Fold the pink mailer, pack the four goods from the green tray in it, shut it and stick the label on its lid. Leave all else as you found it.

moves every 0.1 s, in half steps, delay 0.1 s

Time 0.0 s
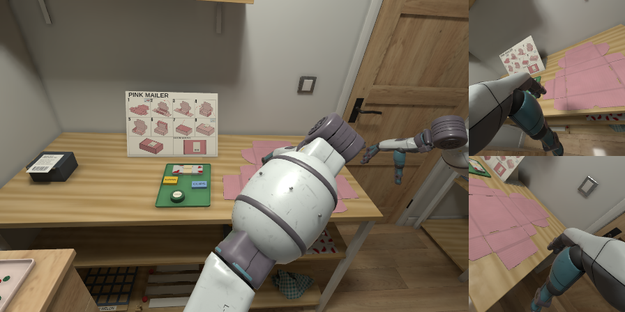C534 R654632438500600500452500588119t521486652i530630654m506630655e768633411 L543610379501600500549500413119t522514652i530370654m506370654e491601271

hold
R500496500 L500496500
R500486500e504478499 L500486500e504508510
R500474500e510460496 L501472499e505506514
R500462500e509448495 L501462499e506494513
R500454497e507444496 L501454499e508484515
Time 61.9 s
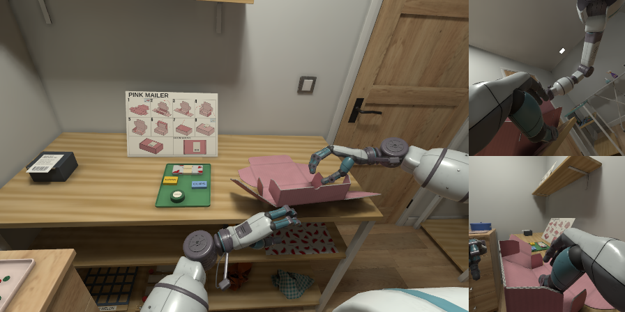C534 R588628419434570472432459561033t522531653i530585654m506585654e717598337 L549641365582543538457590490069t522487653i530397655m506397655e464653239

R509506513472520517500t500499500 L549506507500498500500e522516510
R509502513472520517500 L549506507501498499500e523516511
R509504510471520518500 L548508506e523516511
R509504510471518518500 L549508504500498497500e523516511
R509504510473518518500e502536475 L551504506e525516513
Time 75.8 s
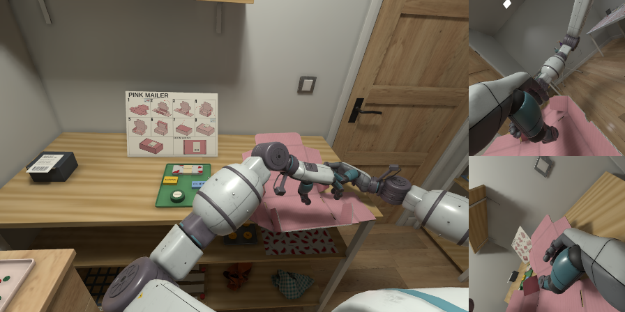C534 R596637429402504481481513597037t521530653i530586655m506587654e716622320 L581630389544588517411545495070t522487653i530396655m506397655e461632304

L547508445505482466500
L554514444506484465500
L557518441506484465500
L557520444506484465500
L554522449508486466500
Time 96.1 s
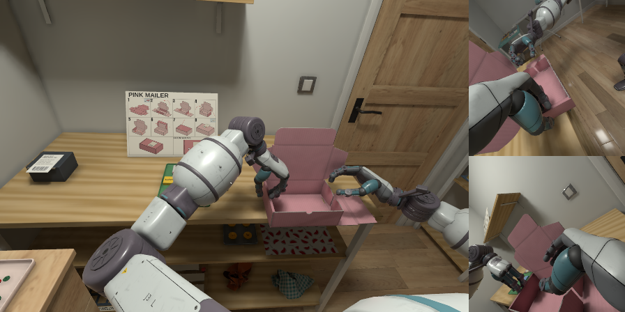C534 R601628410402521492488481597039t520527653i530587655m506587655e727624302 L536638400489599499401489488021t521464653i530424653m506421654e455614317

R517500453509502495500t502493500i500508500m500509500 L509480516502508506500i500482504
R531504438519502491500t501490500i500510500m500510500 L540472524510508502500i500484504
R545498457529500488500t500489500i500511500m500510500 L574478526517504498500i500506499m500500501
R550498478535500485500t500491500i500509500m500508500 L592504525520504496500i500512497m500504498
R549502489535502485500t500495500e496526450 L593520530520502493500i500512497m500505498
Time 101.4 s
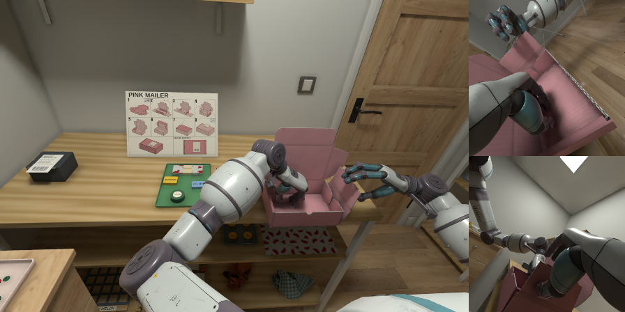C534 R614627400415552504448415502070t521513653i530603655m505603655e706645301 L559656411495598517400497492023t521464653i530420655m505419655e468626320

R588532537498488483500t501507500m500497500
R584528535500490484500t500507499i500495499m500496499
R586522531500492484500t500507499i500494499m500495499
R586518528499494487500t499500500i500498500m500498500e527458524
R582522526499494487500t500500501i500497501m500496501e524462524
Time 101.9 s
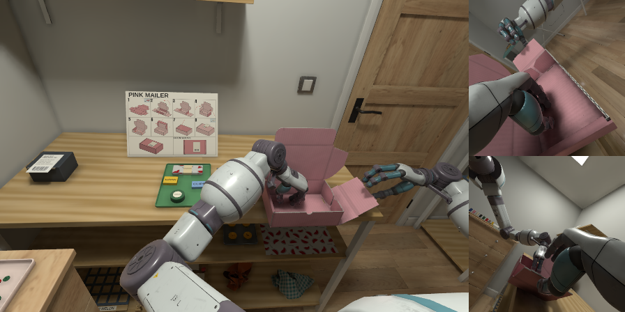C534 R637633407422563496437422496053t522524653i530596654m506597654e713635309 L559656411495598517400497492023t521464653i530420654m505419655e468626320

R564538527499496490500t500503500i500497500m500499500e510476520 Li502476503
R534566523499498493500t501516498i500489499m500495499e493498517
R497574518t499500500i500499500m500498500e480512510
R458564510t500495500e473524505
R445542504e477520501 Li503476504
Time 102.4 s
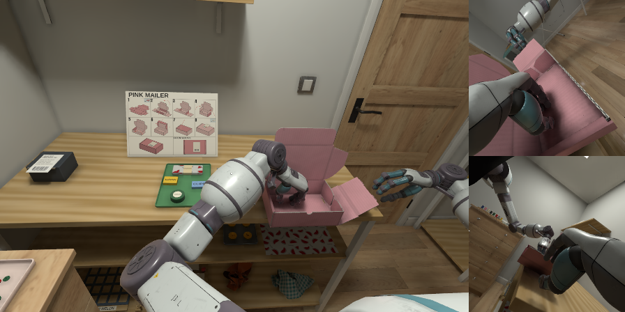C534 R646645411426567494433426495043t522529653i530590654m506593654e710635312 L559656411495598517400496492023t521464653i530420654m505419655e468626320

R466524504 L499542501500500506500
R491506505
Li502476503
hold
hold
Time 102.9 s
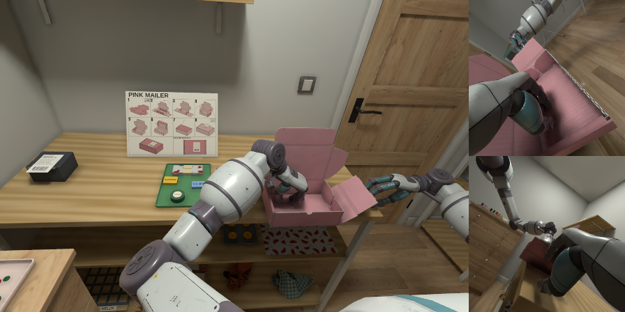C534 R640649411426567494433426495051t522522653i530593655m506594654e709636312 L559655411496598518400497492023t521464653i530420655m505419655e468626319

R500506506
R501508507
R502508506 Li502476502
hold
hold
hold
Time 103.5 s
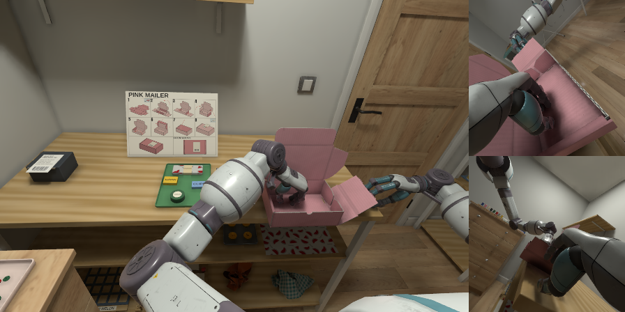C534 R640649411426567494433426495051t522522653i530593655m506594654e709636312 L559656411496598517400497492024t521464653i530420654m505419655e468626319

R473486503500500506500 Li502476503
R446468500499500511500
R432462499499498514500
R431466500498500515500 L500542500
R431474500496500517500e469524501 Li501476504
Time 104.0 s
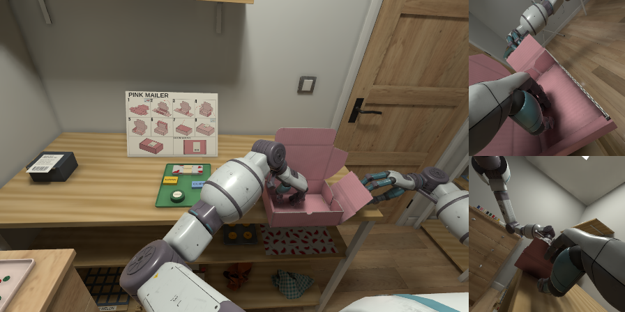C534 R629642410421561494439421494050t522522653i530593655m506593654e704640312 L559656411496598517400497492024t521464653i530419654m505419655e468626319

R431480500497500518500e466524501
R431488500499500517500
R431496500499500511500 Li502475503
R435506502500500503500
R440510502500500494500
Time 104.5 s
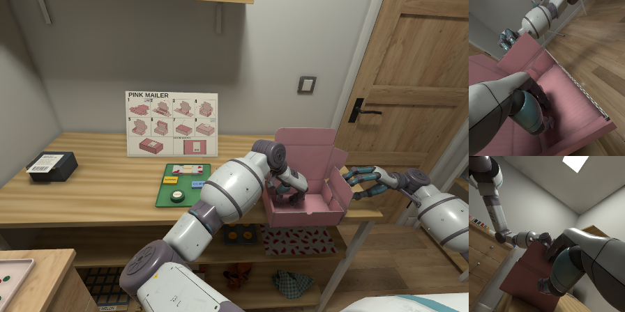C534 R610637408414551493449414496050t522522653i530593655m506593654e694646312 L559656411496598517400497492023t521464653i529420655m505419655e468626319

R454510503501500480500
R467510502502500469500e527472519
R476510503502502463500i500502500e537462524
R479514503502502460500t500501500i500501500e534460526
R483512505502500460500e528458529 Li503474503
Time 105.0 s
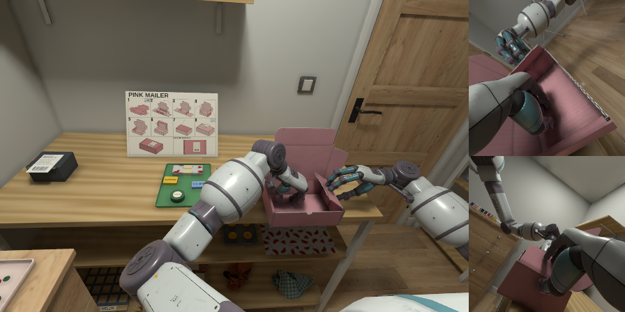C534 R601639407429570494430429494050t522522653i530593655m506593654e699639318 L559656411496598517400497492023t521464653i530420655m505419655e468626319

R486510505502500460500i500498500m500499500e524456533
R488512505502500460500t500502500e519456534
R488516505504500462500t500505500i500496500e515458535
R491518505502500463500t500506500m500499500
R493518507501500462500i500497500m500498500
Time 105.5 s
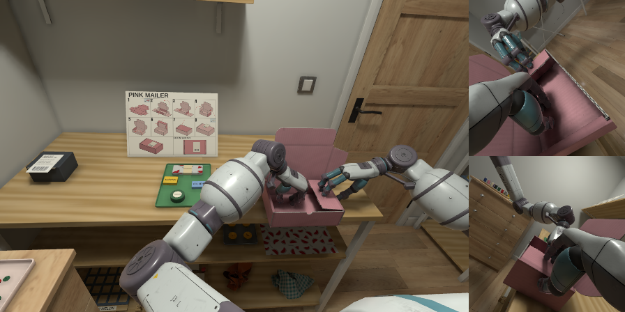C534 R599642407458591497410458492046t522525653i530591655m506592654e704628327 L559656411496598518400497492023t521464653i530420655m505419655e468626319

R493522507502500463500t500504500
R494524505503500468500t500504499i500497499m500497500
R497526505502500472500t500504499m500497500
R497526505500500476500i500498500
R498526507500500479500
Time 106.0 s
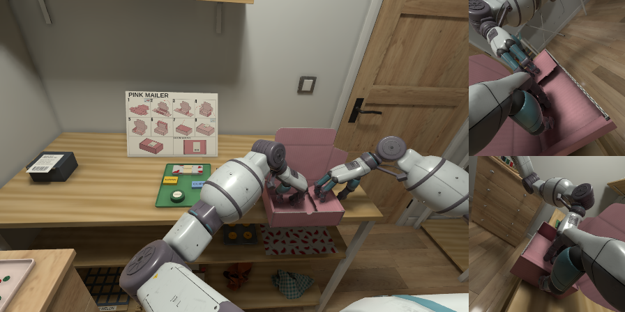C534 R599647407487599499401487492038t522530652i530587654m506589654e702621335 L559656411496598518400497492023t521464653i530420655m505419655e468626319

R500524506501500483500t500502500
R502520506501500486500t500502500i500498500m500499500
R502520506501500489500t500502500m500498500
R504518507499500490500t500502500
R505518506499500493500t500502500i500498500
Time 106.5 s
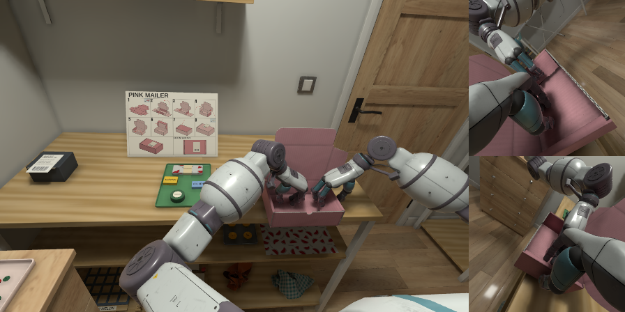C534 R599651407501600500400501492035t522532652i530586654m506587654e700619337 L559656411496598518400497492024t521464653i530420655m505419655e468626319

R505516506499500493500t500502500i500498500m500499500
R505516506500500494500t500502500i500497500m500499500 Li502474502
R504512507500500494500m500498500
Rt500502500
R501508507500500497500i500497499m500498500 Li502475503
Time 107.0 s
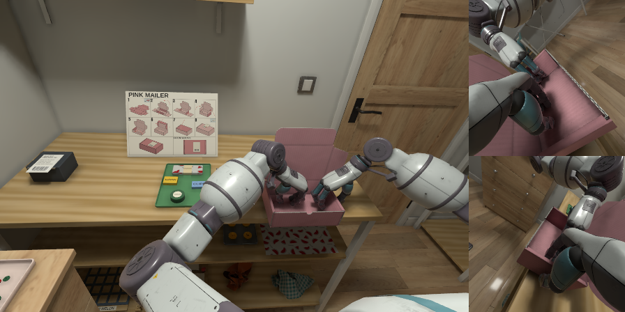C534 R600653408506600501401506492030t522534652i530584654m506585654e700619338 L559656411496598518400497492024t521464653i530419654m505419655e468626319

R501510507500500497500
R502510509499500496500t500501500m500498500 Li502475504
Ri500498500
R502510509500500497500 Li502476504
R502512509500500497500
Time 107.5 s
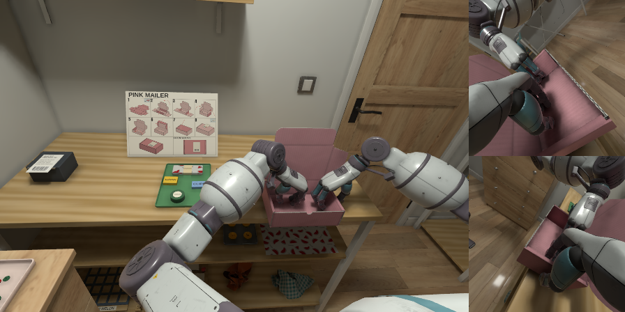C534 R600654408509600501401509492027t522536652i530583654m506584654e699618339 L559656411496598518400497492024t521464653i530419655m505419655e468626319

hold
R505512509
R505510509498500504500
R507508507498502513500 Li502476503
R509506508498502515500
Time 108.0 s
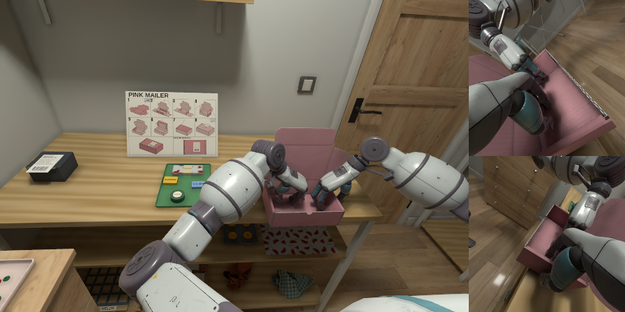C534 R600654408507600501401507491027t522536652i530583654m506584654e700619338 L559655411496598518400497492024t521464653i530419655m505419655e468626319

R509506508499500517500t499502500i500497500
R508504509497500518500m500498500
R508504506497500518500t500503499i500495499m500497499
R507502507497500518500t500504499i500493498m500496499
R508504506499500517500t500505499m500496499
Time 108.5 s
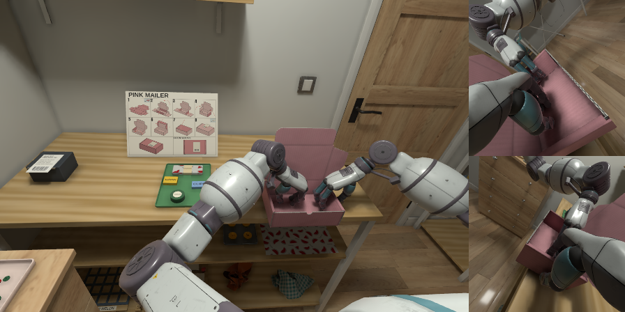C534 R601654408491600499401491492025t522538652i530583655m506584654e702623333 L559655411496598518400497492024t521464653i530420655m505419655e468626319

R505502506499500511500t500505499i499493498m500496499
Rt500505499
Rt501505499i500492499m500496499
R500504506t501507499 L500504506500500500500i503476503
Rt501508498i500491498m501495499
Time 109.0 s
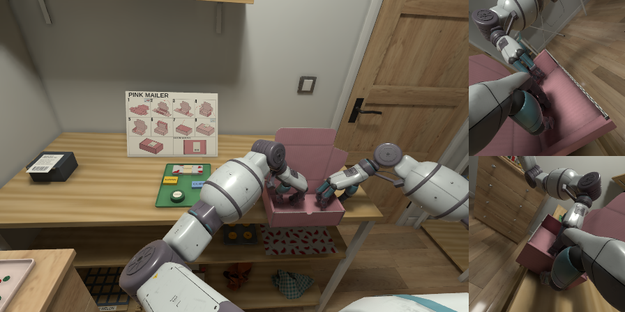C534 R601654408485599499401485492021t522540652i530581654m505582654e703624331 L559655411496598517400497492024t521464653i530419655m505419655e467626319

R501504504t501510498i499491498m501495499 Li502485500
Rt501512497i499490498m500494499 Li499505499
Rt501513496i500490497 Li498510498
R501506501500500503500t501514496i500488497m500493498 Li498514498
R506504500499500511500t501516495 L499508501i499516498
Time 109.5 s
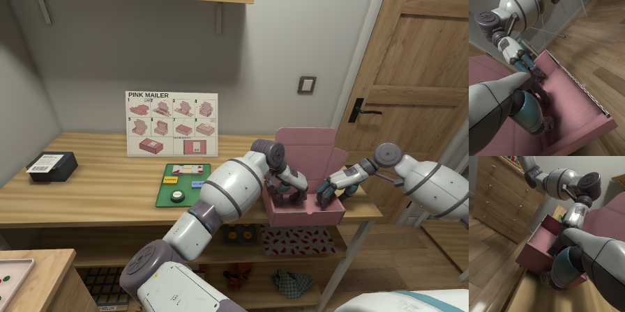C534 R601654409485599499402485492020t522540652i530580655m506581655e703624331 L559655411497598518400498492031t521464653i530405656m505419655e468626319

R506504498498500515500 Li500514498
R504504499t502517495i499486496m500492497 Li500511498
R503502500500500506500 Li500508498
Rt502518495i500485495 Li500505499
R500502500498500504500
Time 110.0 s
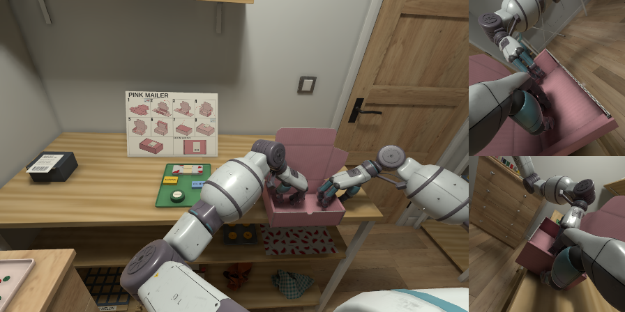C534 R602654409477597498403477492019t522541652i530580655m505581655e704626328 L559656411496598518400498492022t521464653i530423654m505419655e468626319

R501502499498500504500t502519494i500484495m501491497 Li500501500
R501502499 Li500499501
R500500500500500503500t502520492i499483494m501490496 Li500497501
Rt502522492i499483494 Li500496501
L500504500
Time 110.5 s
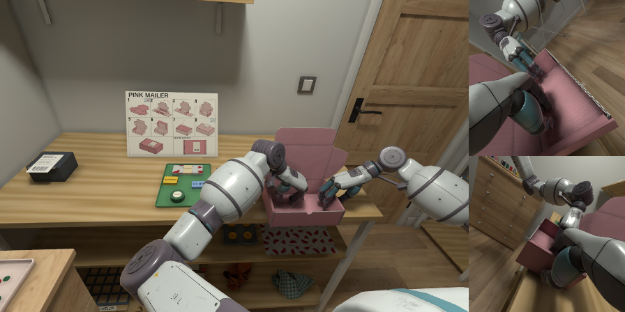C534 R602654409474597498404474492012t522544651i530576654m506577654e704627328 L559656411496598518400497492021t521464653i530424654m505419655e468626319

Rt502522492i499484495m500492497 Li500495501
Rt503523491 Li500495501
Rt503524491i500485495m500493498 Li500494501
R500500500500500503500t503524491i500485495m500493498 Li500494501
Li500494502
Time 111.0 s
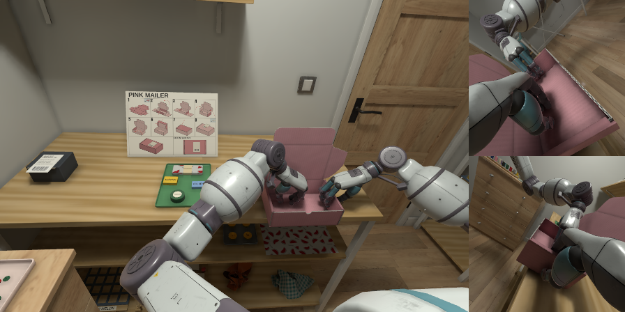C534 R602654409474597498404474492004t522548651i530572653m506573653e704627328 L559656411496598518400497492022t521464653i530422654m505419655e468626319

R500500500500500503500t503524490i499484494m500492497 Li500494502
Li500494502
R500498500500500503500
Li500494501
R500498500500500503500
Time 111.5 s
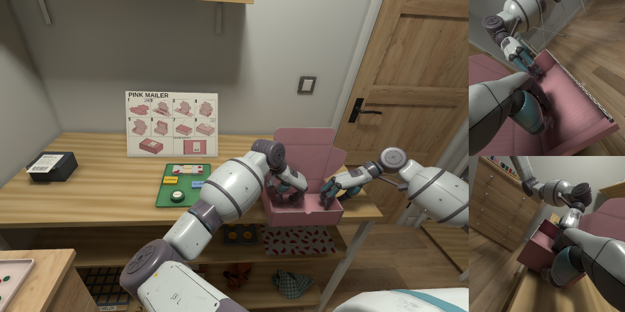C534 R602654409472596498404472492004t521548651i529572654m505572653e704628327 L559655411496598518400497492023t521464653i529421655m505419655e468626319

Lt500501500
Li501493501
hold
hold
R496498501501500486500
R492498499502500469500 Li500494502
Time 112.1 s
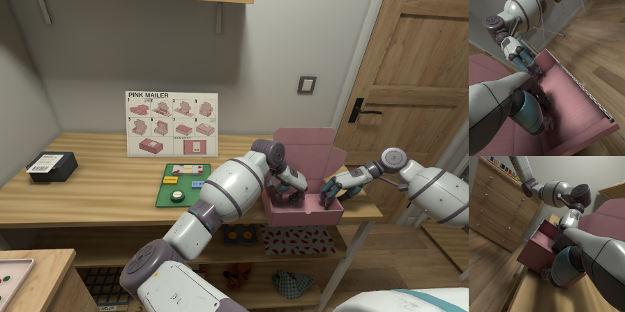C534 R602654409475597498404475492004t521548651i529572653m505572653e704627328 L559655411496598518400497492025t521465653i530419654m505419655e468626319

R489498499504500459500t503525489i500484494
R489502499504500462500 Li500495502
R492504499502500472500 Li500496501
R494508500501500480500
R497510500501500486500
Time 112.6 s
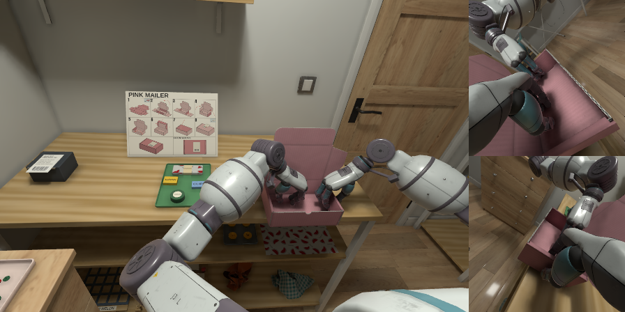C534 R601654408503600500400503491004t521547652i529570653m505571652e700620337 L559655411496598518400497492025t521464653i530419655m505419655e468626319

R499512501501500489500t502521492i501489496m501496499 Li500497501
R499514501t501507498i500496499m500499500
Rt500499500i500501500m500501500
R501512499500500497500i499501500 Li501497500
Ri500501500m500501500
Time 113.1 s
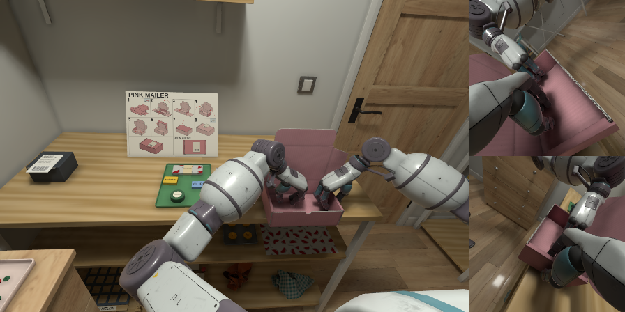C534 R601655408509600501401509491007t521544652i529572653m505572653e699619338 L559655411496598518400498492025t521464653i530419655m505419655e468626319

R501506501t500500499i500501500m500501500 Li501497500
Rt500498500i500503500m500503500
Rt500493500i500507500m500508500 Li500498501
Rt500491501i500509501m500507501 Li500499501
Rt500494501i501505501
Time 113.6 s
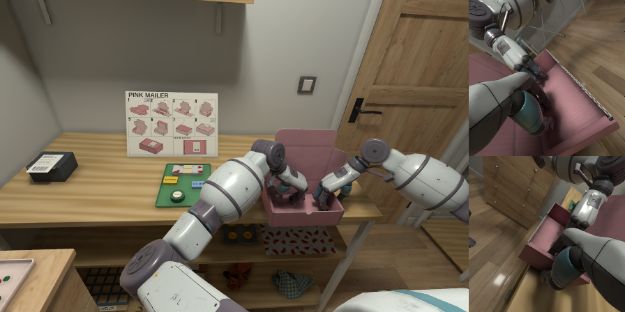C534 R601656408509600501401509492020t521538652i529578654m505579653e699619338 L559655411496598518400498492025t521464653i530418655m505419655e468626319

R500494500m500501501
R500456500 Li500499500
R501416501 Li500500499
R506406500499500499500
R510426499499500496500
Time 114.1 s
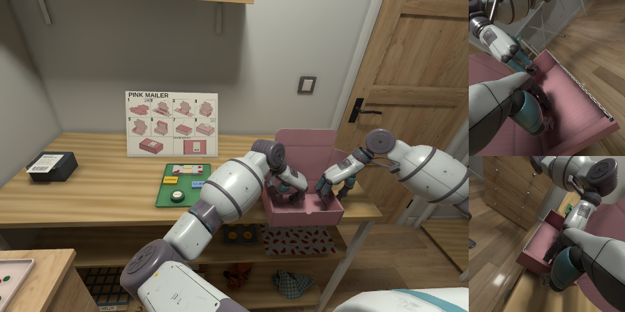C534 R602642408509600501401509492024t521536653i530580654m505580654e700614341 L559656411496598518400498492025t521464653i530419654m505419655e468626319

R517454498499500493500 Li500501500
R521480497501500492500e515476505 Li500501501
R516500500
R506508500
R500514500
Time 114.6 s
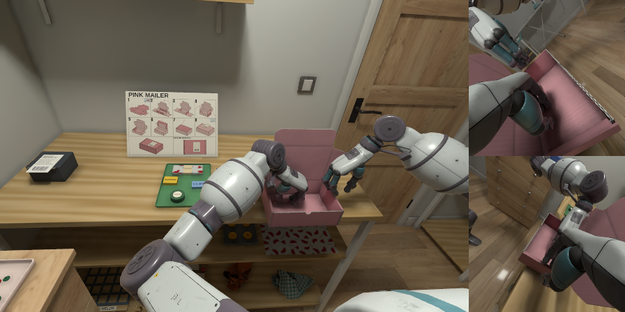C534 R606636408514599501401514492024t521536653i530580654m505580654e702610343 L559655411496598518400498492024t521464653i530421655m505419655e468626319

R500514500
R500518500
R501528501 Li500499500
R501538501i500502501 Li500499500
R504546502i500504502m500501501
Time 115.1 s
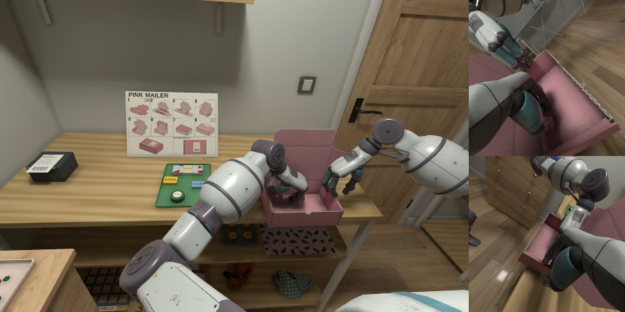C534 R604638408512599502401512492021t521536653i530575652m505578653e702611342 L559655411496598518400498492024t521464653i530420655m505419655e468626319

R507546502i500506503
Ri500509503
Ri500511504m501505502
Ri500512505m501506503
R511538504i500513505 L500500506
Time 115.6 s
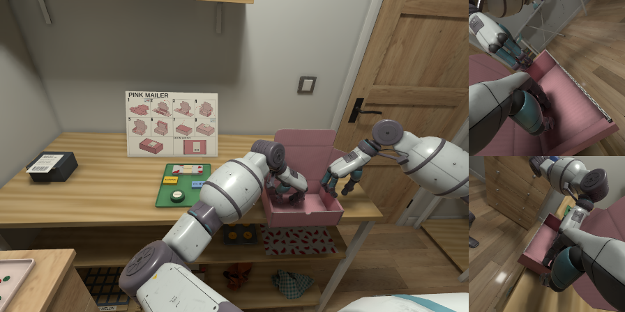C534 R604638408511599501401511492020t521536653i530574652m506578653e702612342 L559655411496598518400498492024t521464653i530420655m505419655e468626319

R505510506499500496500i501515505m500506503 L497470505499500501500
R497486505500500500500i501516504m500506502 L493436507t500502501i501497500m500498500
R484484506501500513500i501515503m500504502 L488416505499500499500t500506501i500494500m500495500
R474490504500500521500i500500499m499499500 L480416496495500497500t500509500i500492500m500491500
R482508500500500516500i500492498m499497499 L474420486492500494500t500508500i500493500m501492500
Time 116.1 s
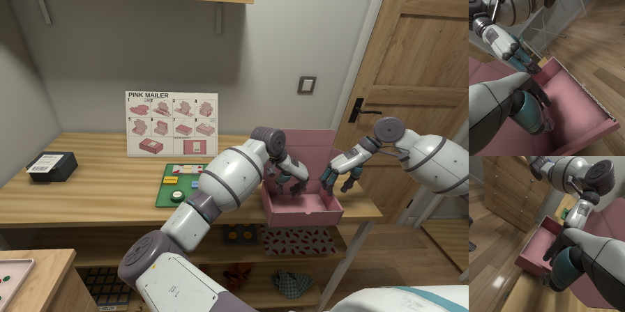C534 R602636409503600500400503492031t521536653i530589657m506584656e701613341 L556640411497599516400498492035t521470654i530414655m505414655e465620323

R492524499 L465426485491498492500t500499500i500502500m501501500
R499556501i500495499m500498499 L453444489489492494500t500499500i500501500m500501500
R500580500i500496499m500497499 L441458496489484494500t500503500i500497500m500497500
R500560500t500503501i500493500m500494500 L435478502493476495500t500506500i500494500m500494500
R500520500500500500500 L433494506496472498500
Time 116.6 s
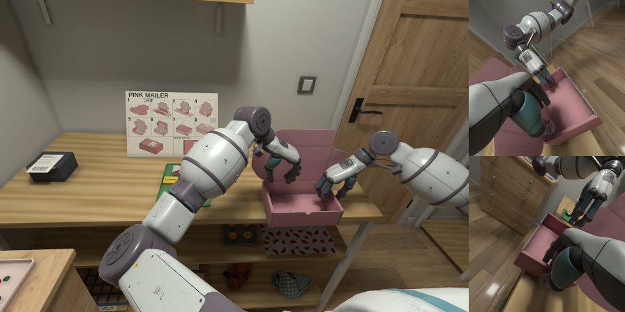C534 R600649409500600500400500492022t521536653i530578655m505578655e701619338 L543626408502600509402503481044t521474654i530410655m506409655e457615319

Rt500504500i500495500m500495500 L432502507496472498500
Rt500506500i500494500m500494500 L433504509496472498500
Rt500506500i500494500m500494500 L434504510499470499500
R501502504t500505500i500494500m500494500 L436504509499472501500
R499502520500502500500t500499499i500493499m500494499 L436504509497472500500
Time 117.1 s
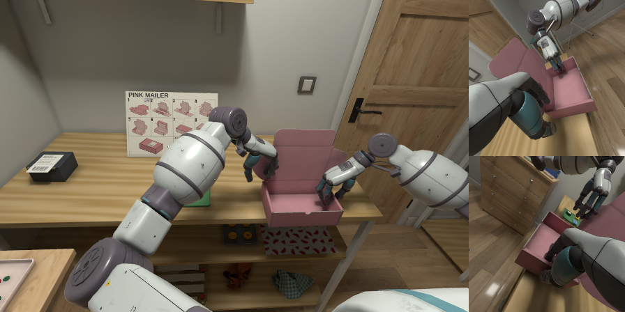C534 R600649409500600500400500492008t521542654i530570655m505570655e700619338 L526626410501600506410503456048t521476654i530408655m506407655e448613309

R496502535500504500500t501512496i499492497m501496498 L438504512497470500500
R496502544500504500500t503525491i499486494m501494496 L443508513497470500500
R496502544500504500500t504535487i499483492m501492495 L446506518499472499500e477488475
R497502545500504500500t504532487i499482492m500490495 L451506520499472499500
R499500541500504500500t503524491i499486494m500492496 L452506518499472499500
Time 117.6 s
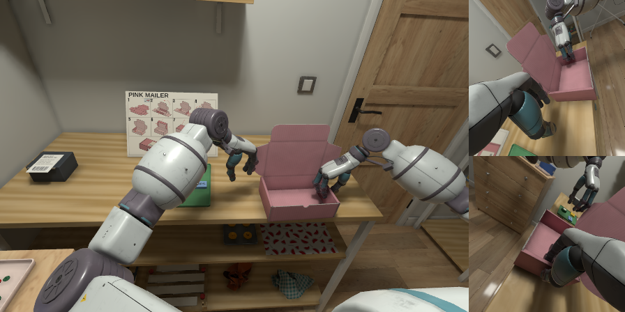C534 R599649420500600500400500495004t521544653i531567655m506570655e695617343 L510627414501600504425503433048t521477654i530408655m506407655e442610302

R498500525t501508498i499495498m500497499 L456508520499472499500
R499500508501502499500t500499500i499500500m501500500 L458508521500470500500
R500500500t500498500i500501500m501500500 L459508523500470500500
Rm500501500 L459508523499472499500
Rt500499500i500501500 L459508523499472499500
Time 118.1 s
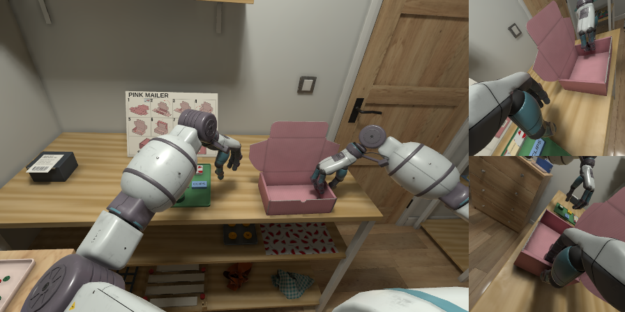C534 R599649423500600500400500496009t521541653i530569655m506571655e693617344 L499629419501600502446503416048t521477654i530408655m506407655e440610299

Rt500498500i500503500m500503500 L459508523499470499500
Rt501494499i500509499m500509499 L459508523499470499500
R500494500t501499500i500503500m500502500 L460508522500472500500
R500456500500496500500t501498500i500504500m500503500 L460508522500472500500
R506418500499494501500t500497500i500504500m500502500e507464520 L459508523499472499500
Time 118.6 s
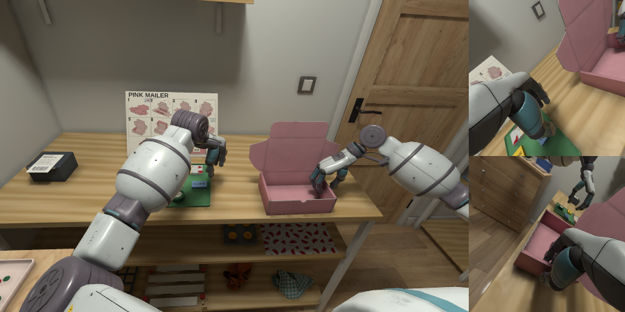C534 R599646423500600500400500495017t521538653i530575655m506576655e693616345 L488631425503600501470502405048t521477654i530408655m506407655e440610299

R531410496500494506500t500493500i500508500m500507500 L459510523499470499500
R564434491498496510500t500491500i500510500m500509500 L462516520499470501500
R590454487499498514500t500489500i500510500m500510500 L466520516499472501500
R603464486499500517500t500489500i500511500m500511500 L471526515500472500500
R607470485497500518500t500493500 L472536511500470500500
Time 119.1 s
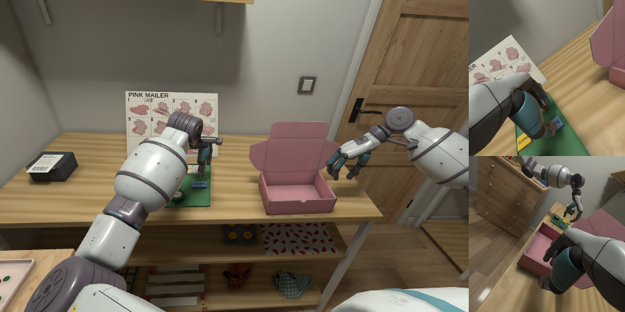C534 R616628421491600500401491492043t521525653i530589655m506589655e705610340 L478636430504600500496500400048t521477654i530408655m506407655e441612300

R599472488496500517500t500497500 L475540508499472501500
R561484494 L484528506500484503500
hold
R500502500t500501500
L500502500500500500500
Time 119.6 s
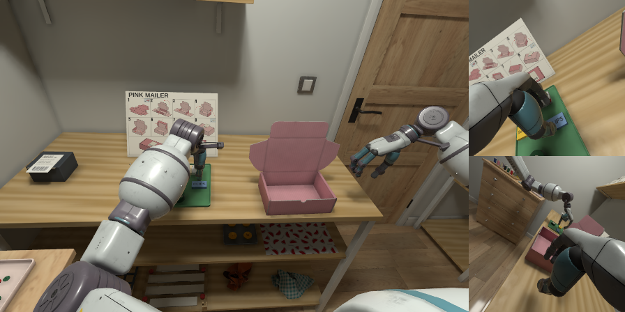C534 R629624419483599499402483493051t521522653i530593655m506593655e713610334 L474641432503600501509500400048t521477654i530408655m506407655e443614299

R500500500500500500500
hold
L501498499
L502498496
L500500497
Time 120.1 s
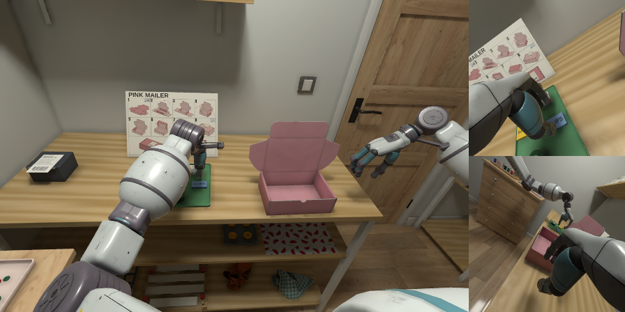C534 R629624419483599499402483493050t521523653i530593655m506593655e713610334 L475641431503600501509500400048t521477654i530408655m506407655e443614299

hold
hold
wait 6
L500530500500498500500
L500558497
L500562497e504516486
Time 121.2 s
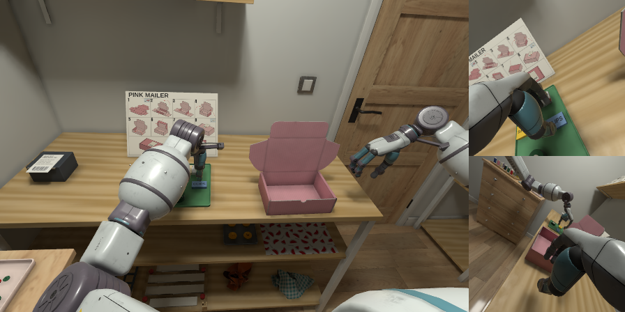C534 R629624419483599499402483493050t521523653i530593655m506593655e713610334 L475645431503600500510500401048t521477654i530408655m506407655e443617298

L500540500e501508492
L501528501
L503528500
L500516500
hold
